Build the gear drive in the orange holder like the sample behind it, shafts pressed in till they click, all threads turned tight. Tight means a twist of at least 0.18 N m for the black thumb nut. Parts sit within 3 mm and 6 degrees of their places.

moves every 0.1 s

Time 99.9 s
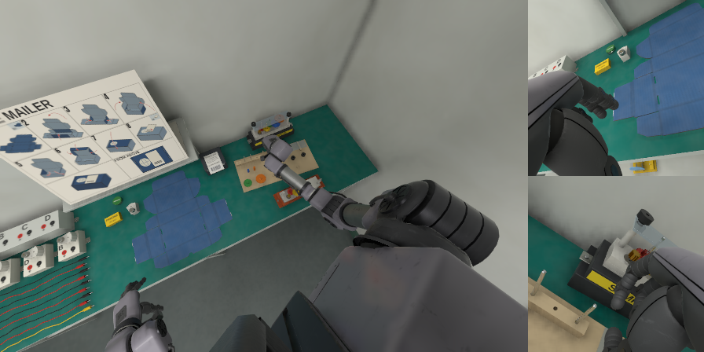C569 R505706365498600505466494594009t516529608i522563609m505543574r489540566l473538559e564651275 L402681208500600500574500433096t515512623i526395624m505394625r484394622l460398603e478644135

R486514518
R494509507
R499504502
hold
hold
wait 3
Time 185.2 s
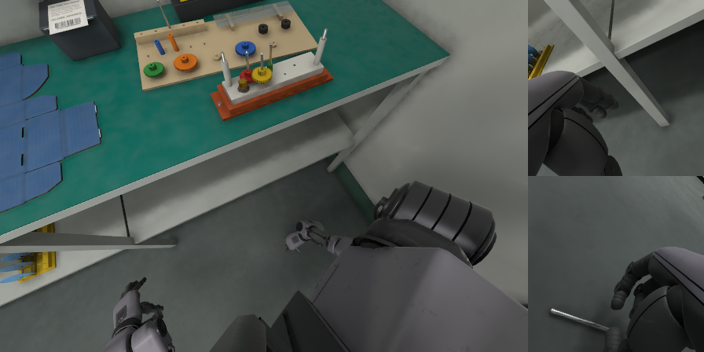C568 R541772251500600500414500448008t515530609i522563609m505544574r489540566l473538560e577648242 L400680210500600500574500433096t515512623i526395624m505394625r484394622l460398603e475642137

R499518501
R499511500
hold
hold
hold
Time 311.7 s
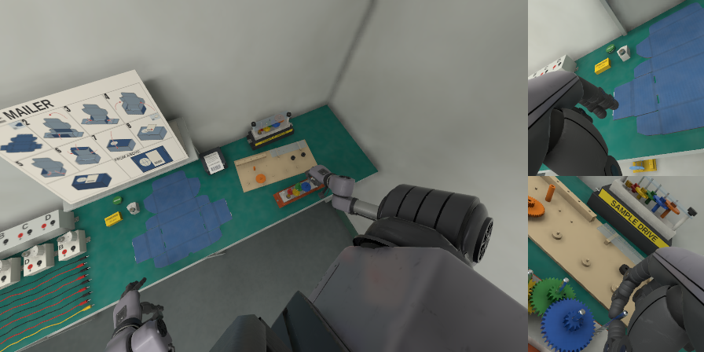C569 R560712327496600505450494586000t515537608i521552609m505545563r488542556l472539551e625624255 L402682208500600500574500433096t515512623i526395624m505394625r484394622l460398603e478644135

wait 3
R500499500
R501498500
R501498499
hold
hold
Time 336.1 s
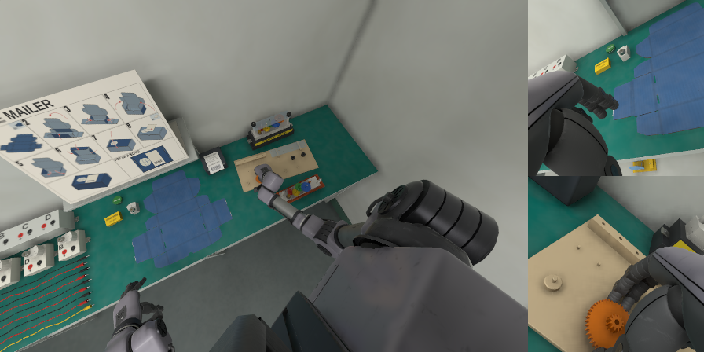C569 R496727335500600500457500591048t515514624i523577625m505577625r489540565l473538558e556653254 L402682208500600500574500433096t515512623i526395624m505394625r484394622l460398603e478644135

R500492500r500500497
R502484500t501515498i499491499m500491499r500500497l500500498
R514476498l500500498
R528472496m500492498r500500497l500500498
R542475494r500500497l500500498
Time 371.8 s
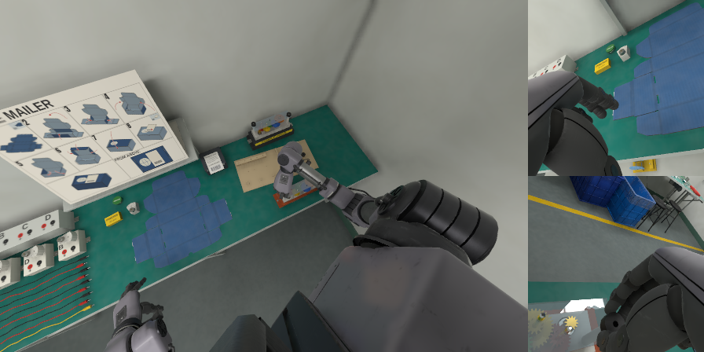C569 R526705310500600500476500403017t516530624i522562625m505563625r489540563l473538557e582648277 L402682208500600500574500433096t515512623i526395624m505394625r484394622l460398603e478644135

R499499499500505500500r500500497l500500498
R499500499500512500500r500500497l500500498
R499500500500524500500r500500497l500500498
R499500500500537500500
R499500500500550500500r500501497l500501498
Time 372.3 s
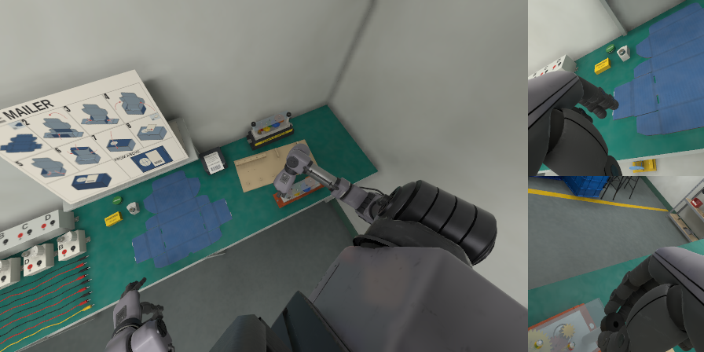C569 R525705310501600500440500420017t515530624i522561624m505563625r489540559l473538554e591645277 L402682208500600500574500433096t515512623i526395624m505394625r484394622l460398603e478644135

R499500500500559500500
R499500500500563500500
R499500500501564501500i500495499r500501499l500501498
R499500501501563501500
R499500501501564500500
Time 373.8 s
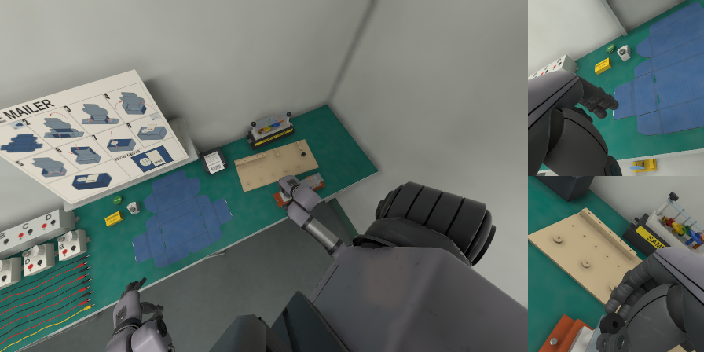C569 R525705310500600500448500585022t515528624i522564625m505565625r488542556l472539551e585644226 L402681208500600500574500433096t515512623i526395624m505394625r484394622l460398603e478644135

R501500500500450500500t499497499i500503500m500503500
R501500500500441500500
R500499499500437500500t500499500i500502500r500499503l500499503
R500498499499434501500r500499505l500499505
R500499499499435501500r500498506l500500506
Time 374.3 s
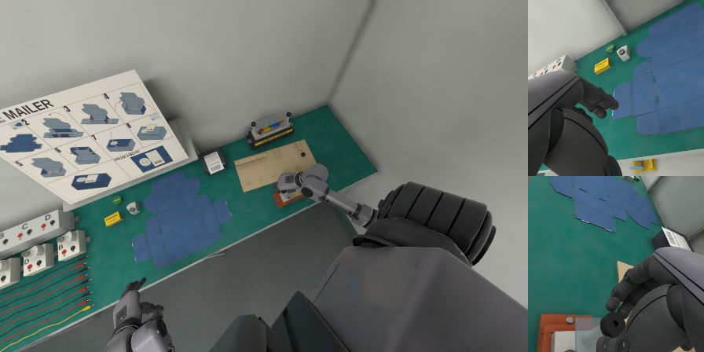C569 R525706310501600501400501499028t515525624i522568625m505568625r489541560l473538555e606640256 L402682208500600500574500433096t515512623i526395624m505394625r484394622l460398603e478644135

R501499500499436501500r500499506l500499505
R500499499499434501500r500500505
R500498500498436501500m500498500l500499502
R500498500498442500500t500504501i500497501m500495500
R500499500499452500500m500495500
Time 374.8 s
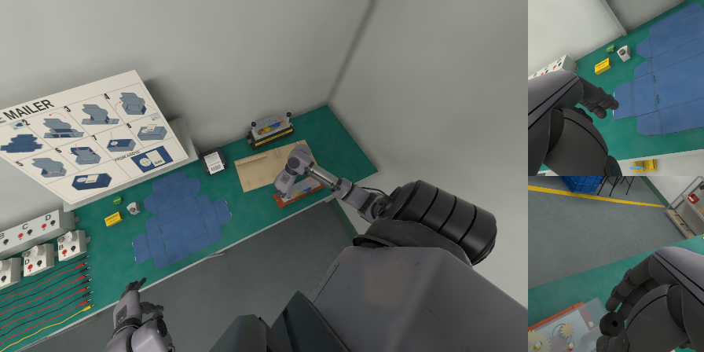C569 R526705310500600501451501413024t515527624i522567626m505565625r489540566l473537559e593645277 L402682208500600500574500433096t515512623i526395624m505394625r484394622l460398603e478644135

R500499499499466500500t500504500i500496500m500495500
R500499499499479500500t500501500m500499500
R500500500499495500500t500507498i500496499m500497499
R500500500499508500500t501514496i500494498m500495497r500500497l500500498
R500500499500523500500t501516495i500494498m500493497
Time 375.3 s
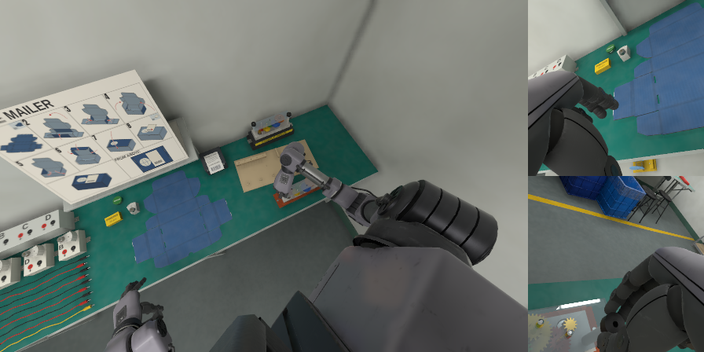C569 R526705310500600500464500407018t515530624i522562625m505563625r489540564l473537558e584647277 L402682208500600500574500433096t515512623i526395624m505394625r484394622l460398603e478644135

R499500499500536500500i499494498m500492497r500500497l500500497
R499500499500550500500r500500497
R499500500500559500500t501516495i499493498m500491496l500500498
R499500500500562501500r500500497l500500498
R499500501500564501500r500501497l500500498
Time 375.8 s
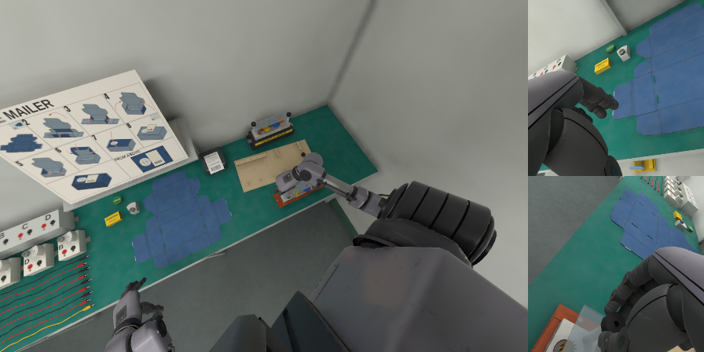C569 R525705310501600499403500474017t515531624i522562625m505563625r489541560l473537555e605640270 L402682208500600500574500433096t515512623i526395624m505394625r484394622l460398603e478644135

R499500501501564501500l500501498
R499500501501563500500r500501497l500501498
R500500501501564500500
R500500501501563499500
R500500501501556499500r500501499l500501499
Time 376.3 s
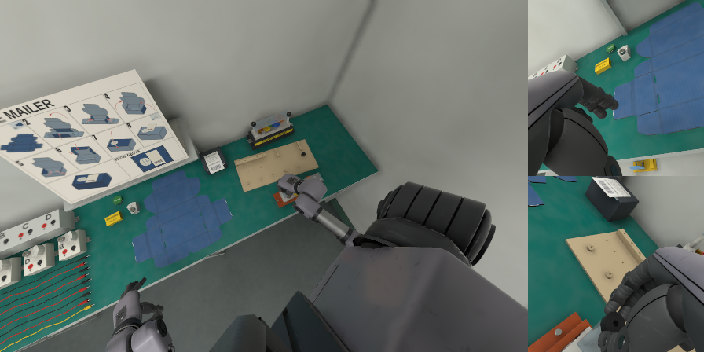C569 R525705310499600499434501575017t515530624i522562625m505563625r488542556l473538553e595643235 L402681208500600500574500433096t515512623i526395624m505394625r484394622l460398603e478644135

R501499501501546499500t501512497i500495499m500493498
R501499502501532499500t501504499i500499499m500498499
R501499502501519499500t500500499i500501500m500501500r500499501l500499501
R501500502501505499500t500500499
R501500501501491499500t500500499i500501500m500501500
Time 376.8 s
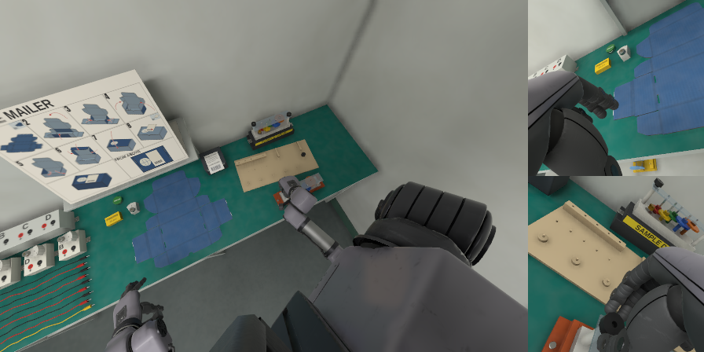C569 R525705310500600500467500595021t515528624i522563625m505564625r488542557l473538553e581644224 L402681208500600500574500433096t515512623i526395624m505394625r484394622l460398603e478644135

R501500500500476500500i500501500m500502500
R501499500500462500500t499499500i500503500m500503500
R501499500500449500500
R501500500500441500500t499499500
R500500499500437501500i500501500m500501500r500500501
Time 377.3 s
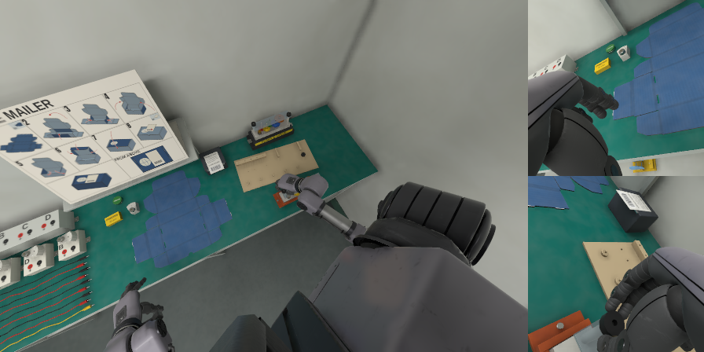C569 R525706310501600500415501552025t514527624i522566625m505567625r488542557l473538553e599642240 L402682208500600500574500433096t515512623i526395624m505394625r484394622l460398603e478644135

R500499499499436501500t500499500i500502500m500501500r500499504l500500503
R500498499499436501500r500499505l500499505
R500498499499434500500m500501500r500499506
R501499500499435500500r500499505l500500503
R500499500498435501500t501500501m500499501r500500504l500500502
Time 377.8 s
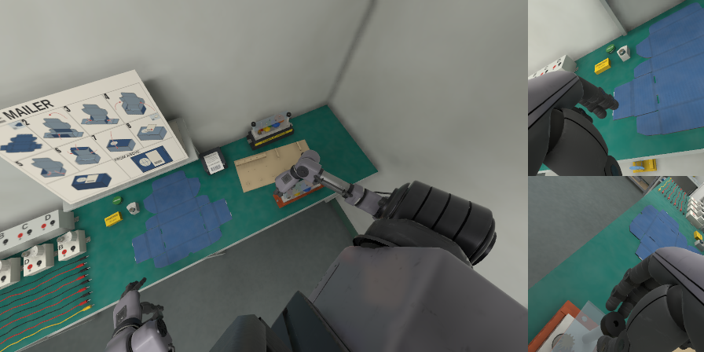C569 R525706310501600502416502446027t514526624i522568625m505568625r489540564l473537558e602641272 L402682208500600500574500433096t515512623i526395624m505394625r484394622l460398603e478644135

R500499500498442501500t501503500i500497500m500495500
R500498500498453500500t501503501l500500501
R500499499499467500500t500504500i500497500m500494499
R500499499499479500500t500499500i500497500
R500500499499489500500i500497501m500500501
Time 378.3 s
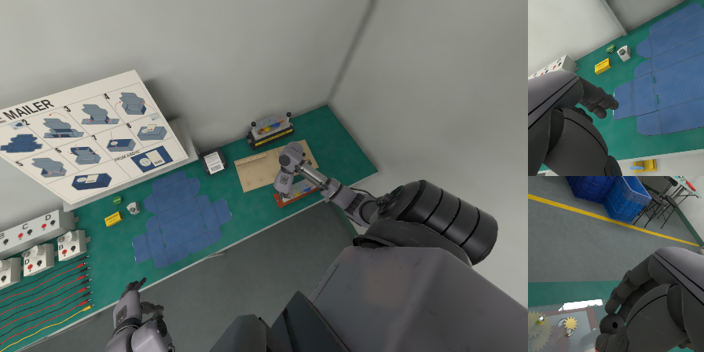C569 R526705310499600500474500403021t516527625i522564625m505563625r489540566l473537559e583648277 L402682208500600500574500433096t515512623i526395624m505394625r484394622l460398603e478644135

Ri500497501m500501500
Rt500508499i500500499m500497499r500500499
R500500500t501515497i500497498m500494497r500500497l500500498
R500500500500501500500
R500500500500505500500t500512497i500495499m500493498r500500497l500500497
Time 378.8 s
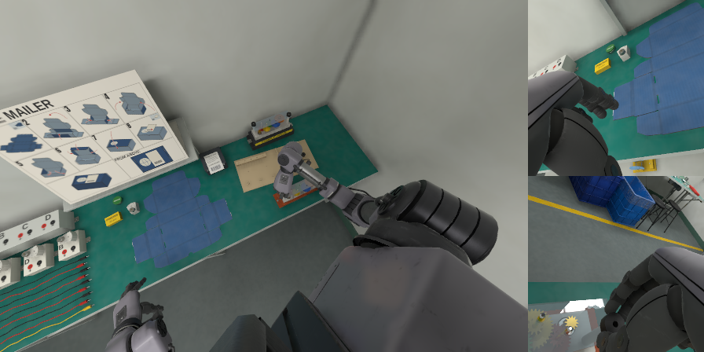C569 R526705310500600500476500403018t516530624i522563625m505563625r489540563l473537558e582648277 L402682208500600500574500433096t515512623i526395624m505394625r484394622l460398603e478644135

R500500500500512500500r500500497
R499500500500524500500m500492497l500500498
R499500500500537500500i500496499r500500497l500500498
R499500500500550500500
R499500500500559500500t502512497r500501497l500501498
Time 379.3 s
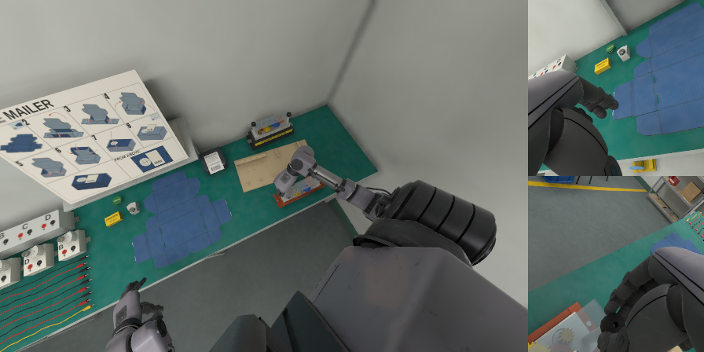C569 R525705310501600500424500435018t515530624i522562625m505563625r489540559l473537555e596643276 L402682208500600500574500433096t515512623i526395624m505394625r484394622l460398603e478644135

R499500500500564500500t502514496i500496499m500491497l500501498
R499500500501563500500t502516495i500495498m500490496r500501498l500501498
R499500501501564500500i500494498r500501498l500501498
R500500501501563501500
R500500502501564500500r500501499l500501499
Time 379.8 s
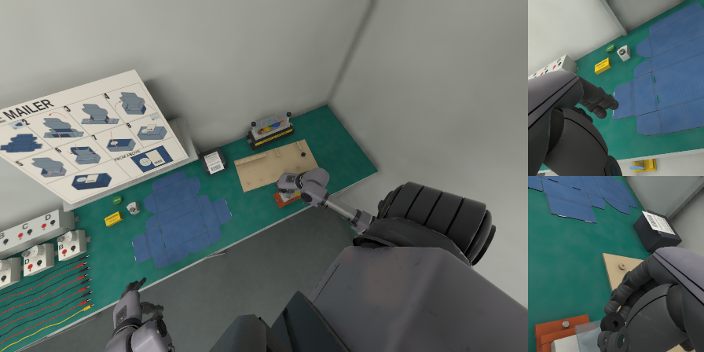C569 R525705310499600498408500540017t515530624i522562625m505563625r488542556l472539552e605641250 L402681208500600500574500433096t515512623i526395624m505394625r484394622l460398603e478644135

R500500501502562499500
R500500501502556499500
R501500501501547499500t501512497i500495499m500492497
R501500502501533499500t500504499i500499500m500497499
R501500502501520499500t499500500i500501500m500501500
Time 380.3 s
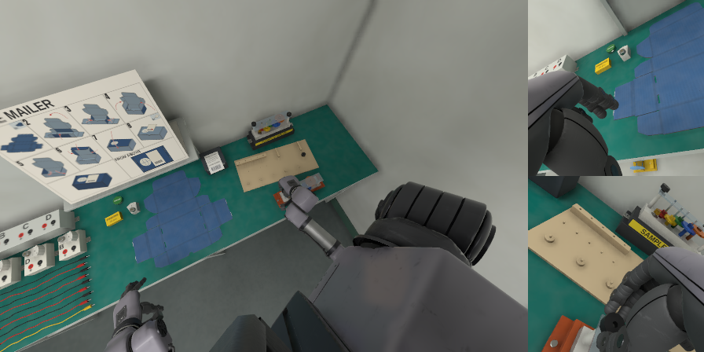C569 R525705310499600499462500593018t516529624i522562625m505563625r488543556l472540551e583644224 L402681208500600500574500433096t515512623i526395624m505394625r484394622l460398603e478644135

R502500501501504499500t500500499
R501500501500491500500i500501500m500501500
R501500501500476500500t500500499i500501500m500501500
R501500500500463500500t500498500i500503500m500503500
R501500500500450500500t499498500m500503500
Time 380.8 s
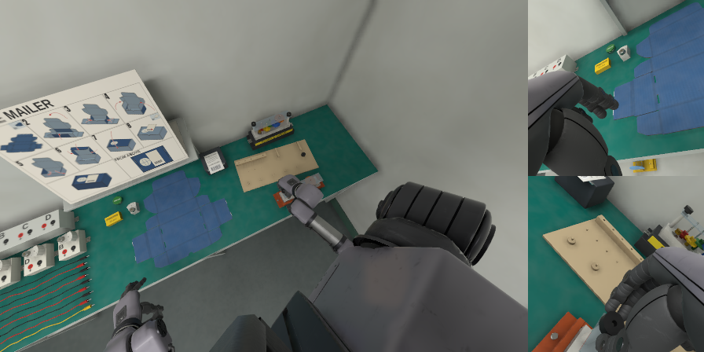C569 R525706310500600500435500576024t516527624i522566625m505566626r488543556l472540551e589643229 L402681208500600500574500433096t515512623i526395624m505394625r484394622l460398603e478644135

R500499500500440500500i500502500
R500498500500437500500m500502500r500499503l500499502
R500499499499435501500i500501500r500498506l500499504
R500499499499434501500i500501500r500497507l500499505
R501498500499435501500r500499506l500499505
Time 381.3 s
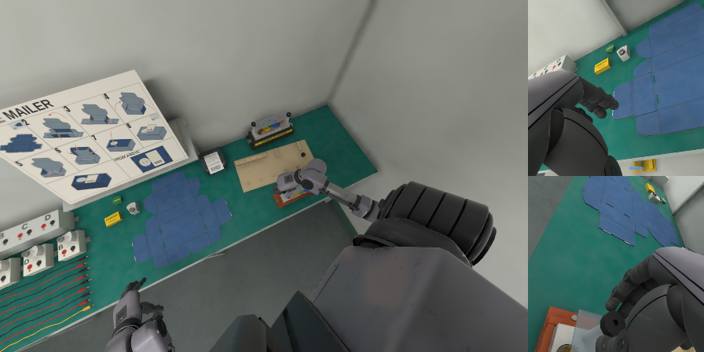C569 R525706310501600501401501487027t516526624i522567625m505568626r489540561l473538555e607640263 L402682208500600500574500433096t515512623i526395624m505394625r484394622l460398603e478644135

R500499499499436501500r500500504l500499504
R500499499498437501500i500499501m500498500r500500503l500499503
R500499500498443500500t500504501i500496501m500494500
R500498500499452500500i500495500
R500499500499466500500i499494499m500495499
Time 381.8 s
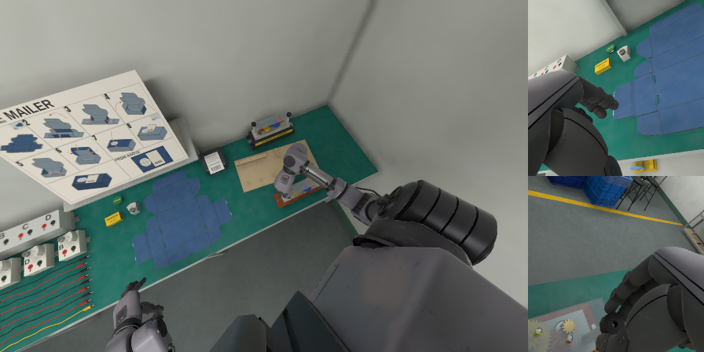C569 R526706310500600501463501407021t516527625i522564626m505563626r489540566l473537559e588646277 L402681208500600500574500433096t515512623i526395624m505394625r484394622l460398603e478644135

R500499499499479500500t500502499i500497499m500499499
R500499500499494500500t500508498i500496499m500496499r500500499l500500499
R500500500500509500500t500514496i500494498m500494498r500500497l500500497
R500500500500524499500
R500500500500537500500i500494498m500493497r500500497
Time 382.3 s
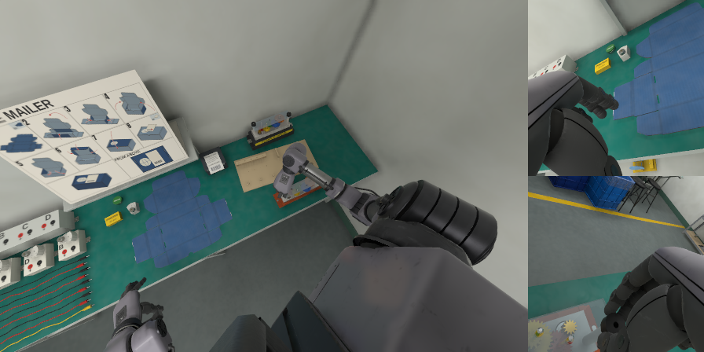C569 R526706310500600500459500409018t515529624i522561625m505563625r489540563l473537557e587647277 L402682208500600500574500433096t515512623i526395624m505394625r484394622l460398603e478644135

R499500500500549500500t501513496r500500497l500500498
R499500500500558500500l500500498
R499500500500562501500t502514496i499493498m500492497r500500497l500500498
R500500501501564501500t503516495i499492498m500491496r500501497l500500498
R500500501501565501500m500490496l500501498
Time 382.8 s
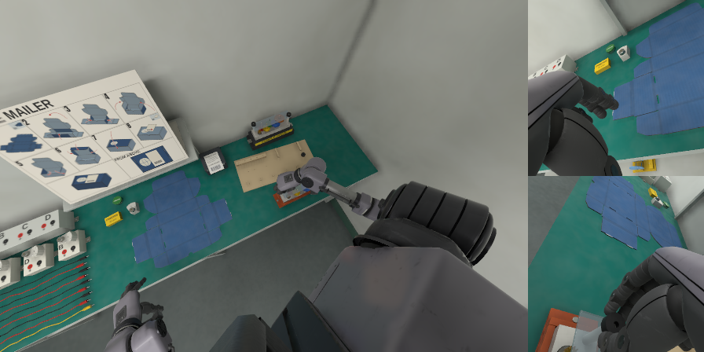C569 R525706310501600499401501484017t515530624i522561625m505563625r489540559l473537554e607639265 L402682208500600500574500433096t515512623i526395624m505394625r484394622l460398603e478644135

R499500501501564500500r500501498l500501498
R500500501501564500500r500501498
R501500502501562499500
R501500501501557499500t501516495r500501499l500501499
R501499502501546499500t500512497i499493498m500493498
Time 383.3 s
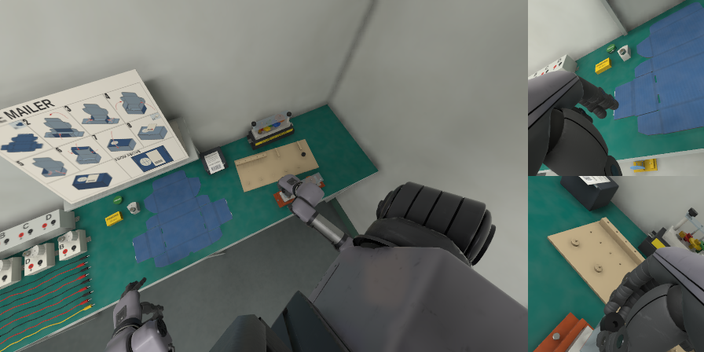C568 R522708307499600499447501585017t516530624i522561625m505562625r488542556l473539552e588646227 L399684205500600500574500433096t515512623i526395624m505394625r484394622l460398603e475646133

R501499501501533499500t500504499i500498499m500498499
R502500501501519499500t500500499i500501500m500501500r500499501l500499501
R502500501501504499500t500500499
R501500501501491499500i500501500m500501500
R501500500500476500500t500499500i500501500m500501500
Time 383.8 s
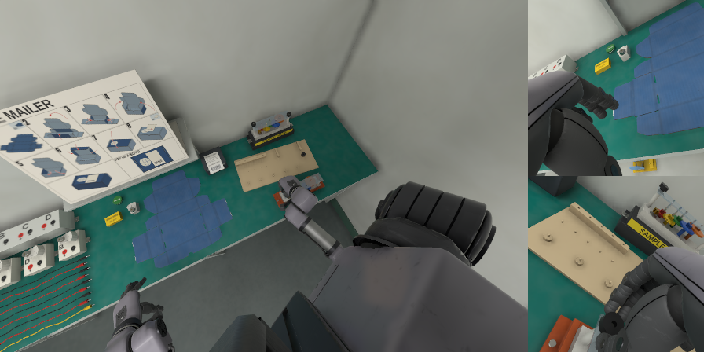C569 R525706310500600500459500591021t517528624i522563625m505564625r488541557l473538553e582644224 L402681208500600500574500433096t515512623i526395624m505394625r484394622l460398603e478644135

R501500500500463500500t500498500i500503500m500503500
R502499500500450500500t500497500i500504500m500504500
R500499500500440500500m500503500
R500499500500436500500t499500500i500501500
R500499499499436501500i500502500m500501500r500499504l500500503
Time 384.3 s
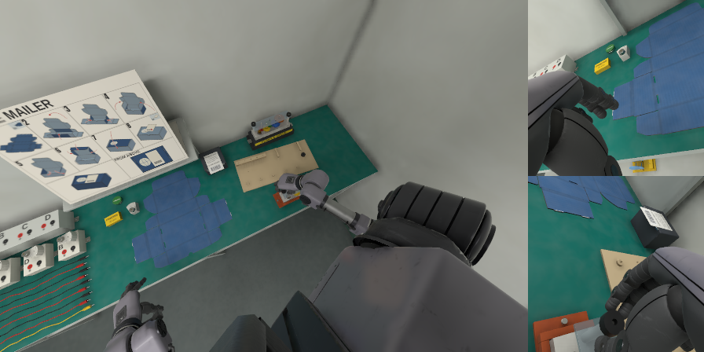C569 R525706310501600501402501522027t516525624i522567625m505568625r488541557l473538553e603641248 L402682208500600500574500433096t515512623i526395624m505394625r484394622l460398603e478644135

R500498499499435501500i500501500r500499506l500499505
R500498499499434501500
R500499500499435501500r500500505l500500504
R500499500498436501500i500498500m500498500r500500504
R500498500498443501500t499503501i499495500m500495500
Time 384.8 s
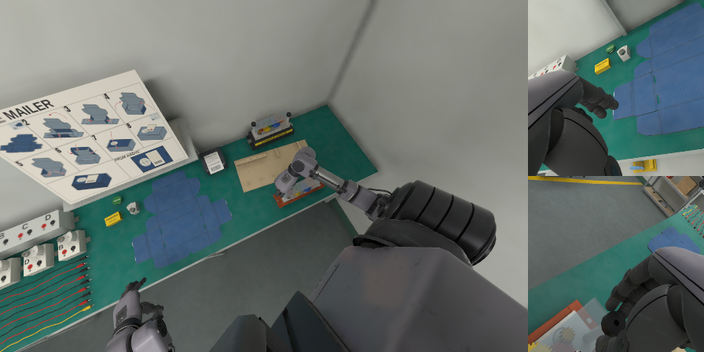C569 R526706310500600501437501422027t515526624i522567625m505567625r489540566l473538559e598643275 L402682208500600500574500433096t515512623i526395624m505394625r484394622l460398603e478644135

R499498499498452500500i499495500m500495500
R500499499499466500500t500504500i500495500m500495500
R500499500499479500500t500501500i500499500m500499500
R500499500499489500500t500507498i500497499m500497499r500500499
Rt501514496i500494498m500494497r500500497l500500498
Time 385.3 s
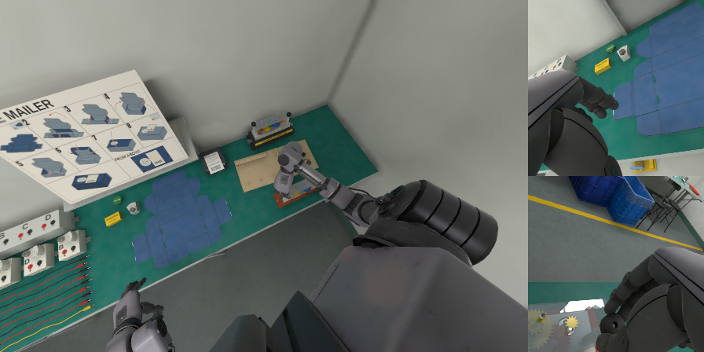C569 R526705310500600500475500403021t515528625i522563626m505564626r489540566l473538559e582648277 L402682208500600500574500433096t515512623i526395624m505394625r484394622l460398603e478644135

Rt501518495i499491497m500492496
R500500500m500492496r500500497l500500497
Rt500512497i499493498m500493497r500500497
R499499500500505500500t500511497i500494498l500500498
R499499500501513500500r500500497l500500498
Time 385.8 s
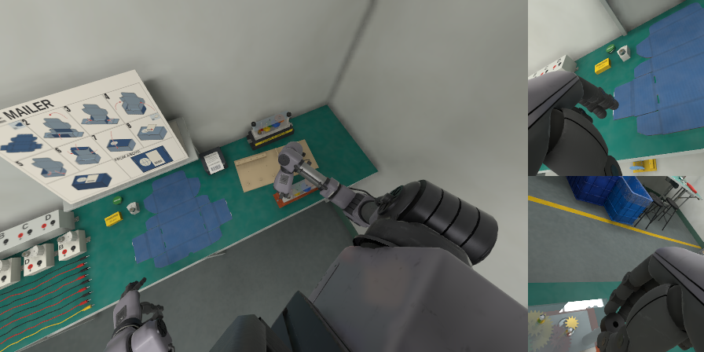C569 R526706310500600499474499404018t516530624i522562625m505563625r489540561l473538556e582648277 L402682208500600500574500433096t515512623i526395624m505394625r484394622l460398603e478644135

R500500500500525500500m500494498l500500498
R499500500500537500500r500501497l500501498
R499500500500549500500
R499500500500558500500t502513496m500492497r500501498l500501498
R500500500500564501500t502515496i500494499r500501498l500501498
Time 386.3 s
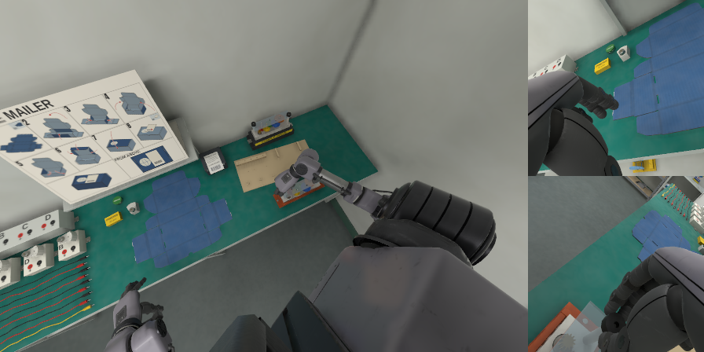C569 R525706310501600499412500453017t514530624i522561625m505563625r488541557l473539553e601641274 L402682208500600500574500433096t515512623i526395624m505394625r484394622l460398603e478644135

R499500501501564501500t502516495i499493498m500491496
R500500501501564500500m500490496r500501499l500501499
R499500501501563500500i499492497r500501499
R500500501501565500500
R501500501501564499500
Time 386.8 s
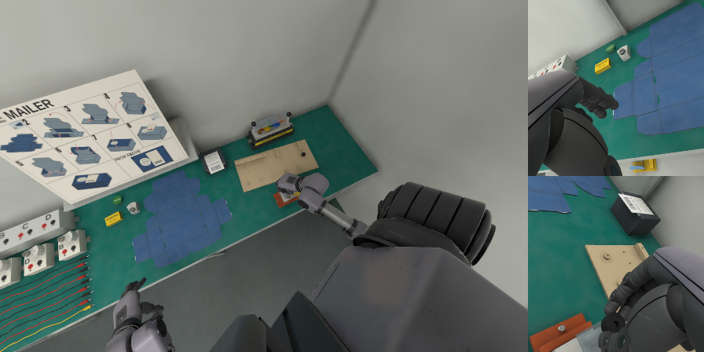C569 R525706310499600498414500550017t514530624i522562625m505563625r488543556l472540551e601642242 L402681208500600500574500433096t515512623i526395624m505394625r484394622l460398603e478644135

R501500502501555499500
R501500502501547499500t501512497i500494498m500493497
R502500502501532499500t500504499i500498499m500498499
R502500501501519499500t499500500i500501500m500501500
R502500501501504499500m500501500
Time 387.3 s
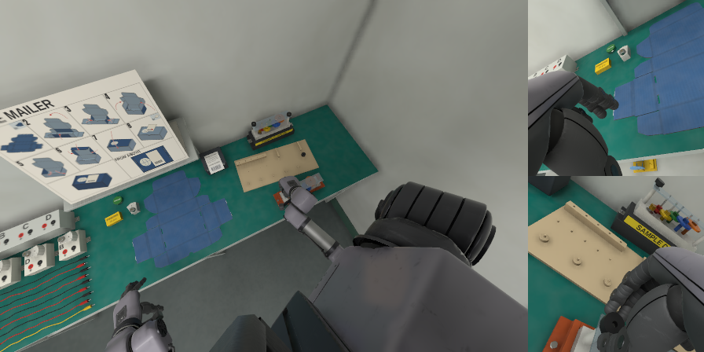C569 R525706310499600499468500595020t515528624i522563625m505564625r488543555l472540551e582644224 L402681208500600500574500433096t515512623i526395624m505394625r484394622l460398603e478644135

R501500501501491499500t500500499i500501500m500501500
R501500501500476499500i500501500m500501500
R501500501500463500500t499498500i500503500m500503500
R502499500500450500500t499497500i500503500m500504500
R501499500500440500500m500503500
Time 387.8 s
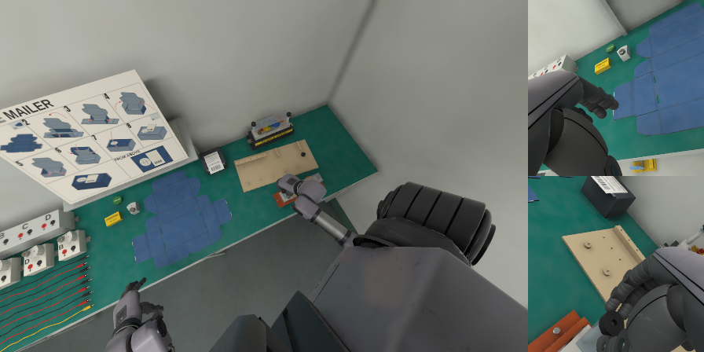C569 R525706310501600500422500563026t514526624i522566625m505567625r488543555l472540551e594643233 L402682208500600500574500433096t515512623i526395624m505394625r484394622l460398603e478644135

R500499499500436501500t500499500i500502500r500499501l500500501
R500499500500433501500r500498504l500499503
R501499499499433501500r500499505l500499504
R500498499499436501500i500501500r500499505l500499505
R500498499499435501500r500499506l500499504
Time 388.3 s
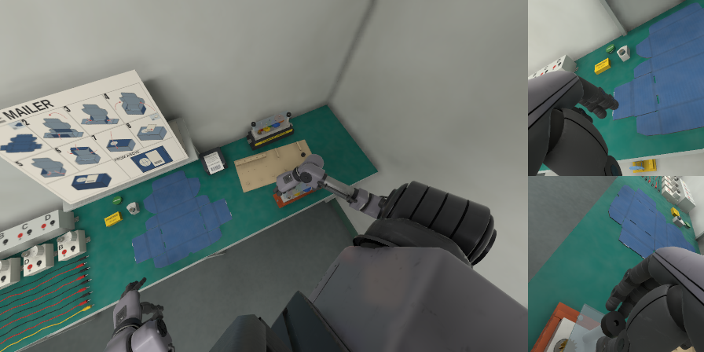C569 R525706310501600501410501456028t514525624i522568625m505568625r489541561l473539556e606640268 L402682208500600500574500433096t515512623i526395624m505394625r484394622l460398603e478644135

R500498500499437501500t501501500i500499500m500498500r500499506l500499504
R500499500498442500500t501504500i500496500m500495500
R500499500498451500500
R500499500499466500500t500504500i500496500m500495500
R500498500499479500500t500499500i500496500
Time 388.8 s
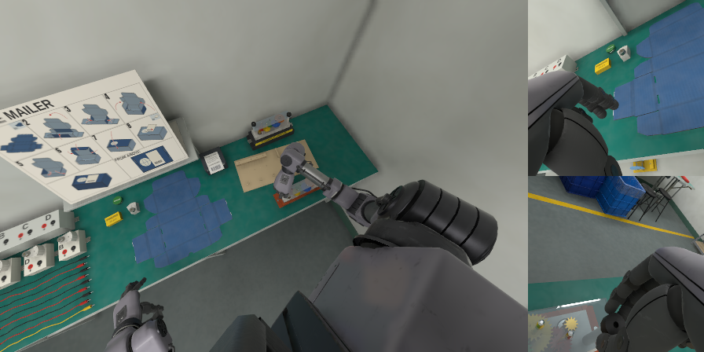C569 R526706310500600500470500405021t516528624i522564625m505563626r489540566l473538559e585647277 L402682208500600500574500433096t515512623i526395624m505394625r484394622l460398603e478644135

R500499500499495500500t500505499i500499500m500498499r500500499
R499499500500508500500t500512497i500497499m500495498r500500497l500500498
R500500500500524500500t500515496i500496498m500494497
R500500500500536500500r500500497l500500497
R500500500500549500500t501515496i500494499m500491497r500500497
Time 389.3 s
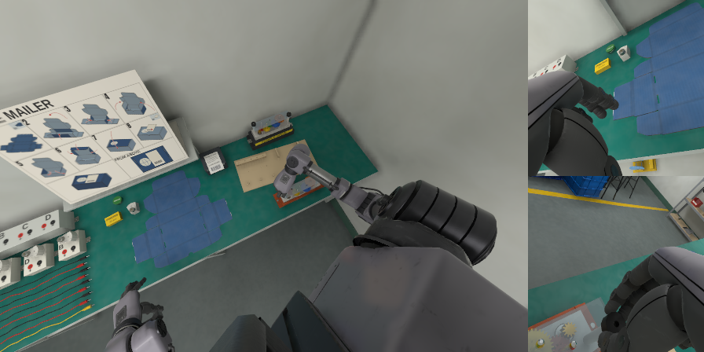C569 R526706310501600500440500420018t515531624i522562624m505564625r489540563l473538557e591645277 L402682208500600500574500433096t515512623i526395624m505394625r484394622l460398603e478644135

R499500500500558500500t502515496i499493498m500490496l500500498
R499500500500564501500m500489496r500500497l500500498
R499500500501565501500l500500498
R500500501501564501500r500501497l500501498
R500500501501563500500
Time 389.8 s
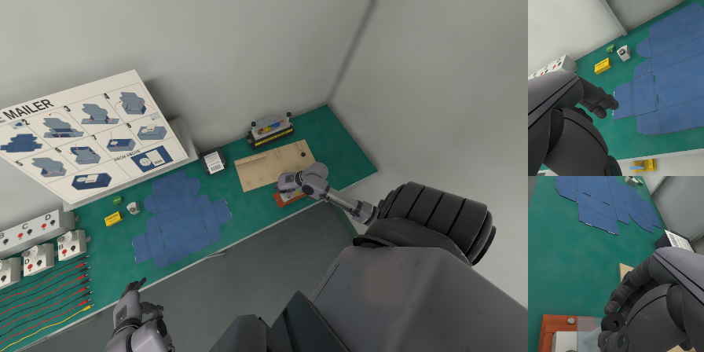C569 R525706310500600499402500519017t515531624i522562625m505563626r488541558l473538554e607640258 L402682208500600500574500433096t515512623i526395624m505394625r484394622l460398603e478644135

R500500502501565500500r500501498l500501498
R500500502501562499500
R501500501501556499500r500501498l500501498
R501499502502547499500t501511497i500495499m500492497r500501499
R502499502502533499500t500504499i500498500m500498499r500500501l500500501
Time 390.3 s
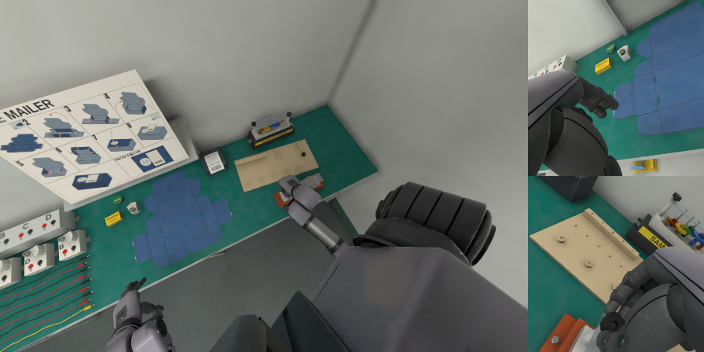C569 R525706310499600499459500591017t516530624i522562625m505563625r488542556l472540551e586644227 L402681208500600500574500433096t515512623i526395624m505394625r484394622l460398603e478644135

R502499502501520499500t499500500i500501500m500501500r500499501
R502499502501504499500m500501500
R501500501500491499500t500500499i500501500m500501500
R501500501500475500500i500501500m500502500
R501500501500462500500t500498500i500503500m500503500
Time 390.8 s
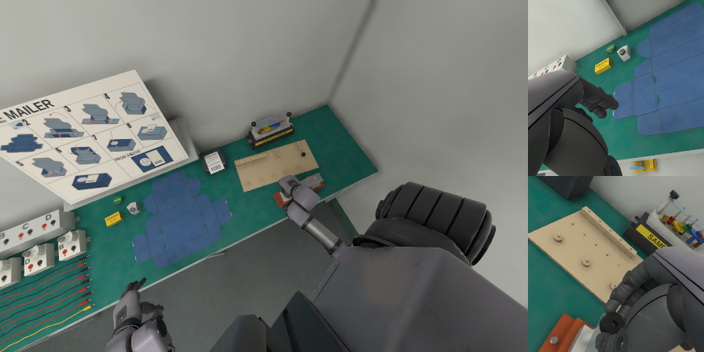C569 R525706310500600500449500586022t517527624i522564625m505565626r488541557l472539553e585644226 L402681208500600500574500433096t515512623i526395624m505394625r484394622l460398603e478644135

R502499500500449500500t499498500m500503500
R501499500500441500500t499498500i500502500
R500499500500435501500t499499500
R500499500500435501500m500501500r500499504l500499503
R500498499499434501500i500501500r500499506l500499504
